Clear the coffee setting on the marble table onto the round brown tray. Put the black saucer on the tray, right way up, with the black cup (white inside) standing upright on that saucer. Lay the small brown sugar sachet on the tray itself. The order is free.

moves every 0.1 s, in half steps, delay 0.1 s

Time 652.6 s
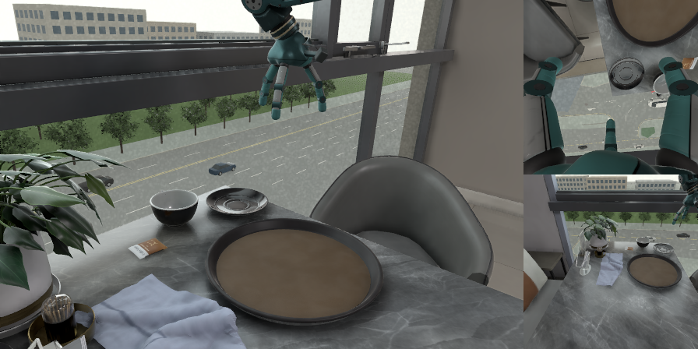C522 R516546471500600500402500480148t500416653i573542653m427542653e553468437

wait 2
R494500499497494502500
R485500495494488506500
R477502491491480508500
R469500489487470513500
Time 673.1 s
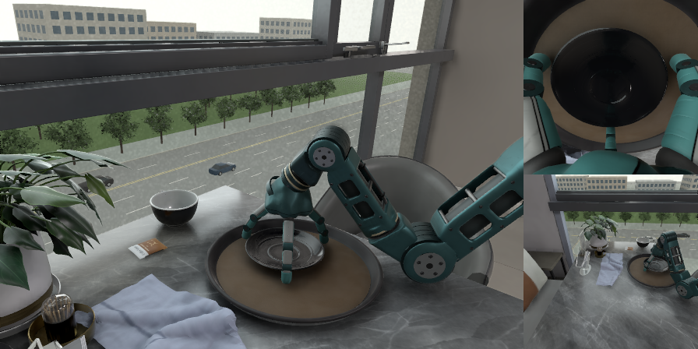C522 R516609419500600500585500448148t500404646i582547646m418547646e578597403

R479444511502500503500t500514506i491495506m511494506
R453442523504500507500t500511504i489494505m511494505
R426454536506498513500i490494503m509495503
R408466546507496515500t500503500i492495501m508495501
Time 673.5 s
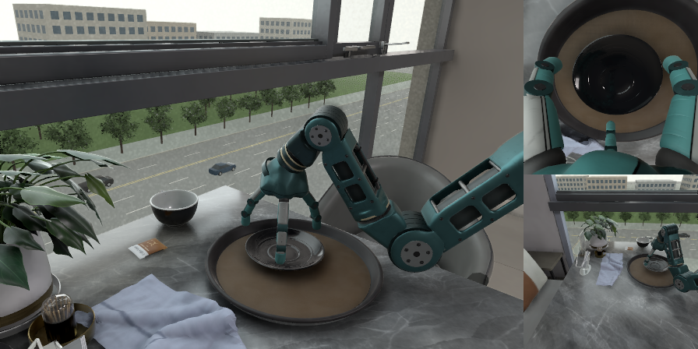C522 R511599422498600502585503448148t500418652i575543651m427542651e571591405

R406470549510496515500t500502500i490494501m511494501
R404470550511498517500t500504500i489494500m511494500
R403470549509498518500t500508500i489494500m510494500
R403470549509496518500t500510500i490494500m510494500
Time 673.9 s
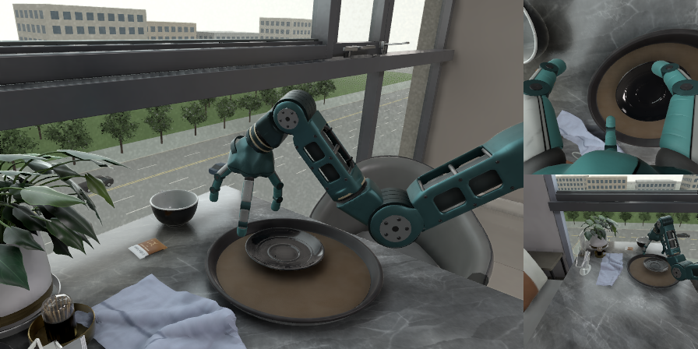C522 R492592432488599508585515450131t500422653i562536652m439535653e563581409

R405470548509496518500t500509500i489494500m510494500
R411472543508498516500t500508500i489494500m510494500
R424476537507498515500t500508500i489494500m510494500
R448484527506498513500t500509500i489494500m510494500
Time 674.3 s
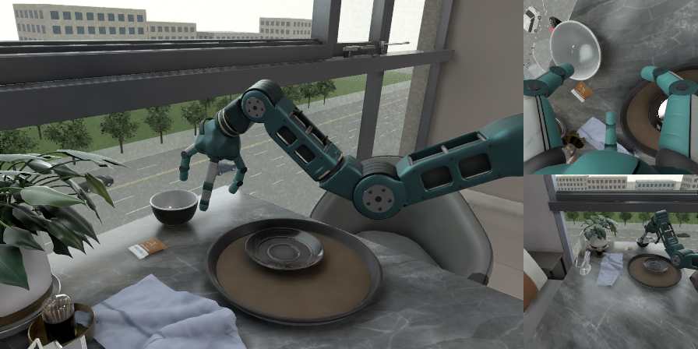C522 R472585442477596513584526453104t500433653i549528652m451529653e555569413

R470492517t500509500i489494500m510494500
R487498506t500510500i490494500m510494500
R494502502501500502500t500510500i490494500m510494500
Rt500510500i490494500m511494500
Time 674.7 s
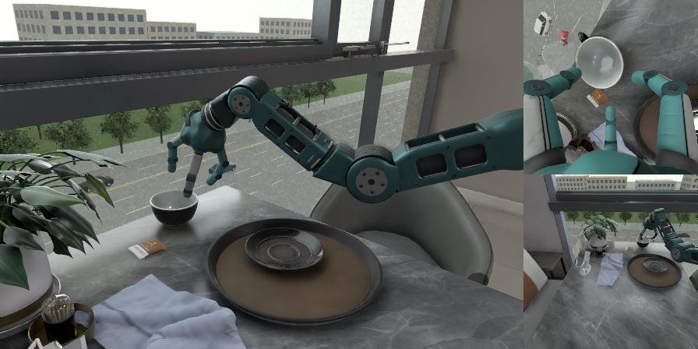C522 R464583446472595515583532455078t500445653i537521652m462522653e553564415

R500506500t500512500i490494500m511494500
R502506499t500512500i490494500m511494500
Rt500512500i496498500m505497500
R500504500t500512500i496497500m505497500
